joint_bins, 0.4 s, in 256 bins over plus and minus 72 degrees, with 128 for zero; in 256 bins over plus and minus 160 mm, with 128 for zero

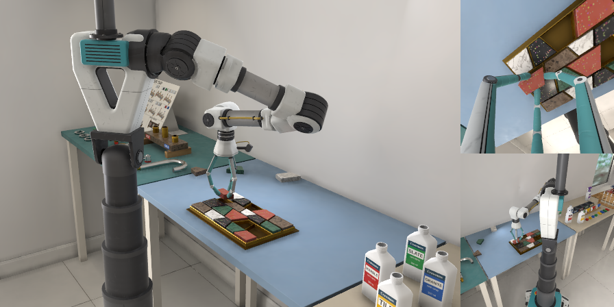R joints 28 66 -70 137 46 -82 -94, 323 -248 54, 0 0 -100, -96 27 0, 33, tips 0 -23 199, 19 11 199, -21 12 199. Torso joints 490. Base. Camera -1282 -682 752, 92 24 -31, 25 -97 0

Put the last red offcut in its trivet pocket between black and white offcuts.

128 128 128 128 128 128 128 27 128 128 128 129 127 128 127 127 128 128 128 128 128
